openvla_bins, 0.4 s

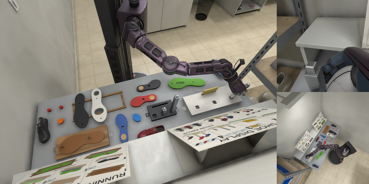R 581 -19 810, 68 19 71, 22 87 -45, 16, tips 13 23 105, 18 51 106, 3 53 105, -10 46 102, -23 48 92. Base. Camera 1640, -4 -54 -84

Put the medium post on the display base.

128 132 133 130 129 127 4 128 128 128 128 128 128 128 128 128 128 128 128 128 128 128 128 128 128
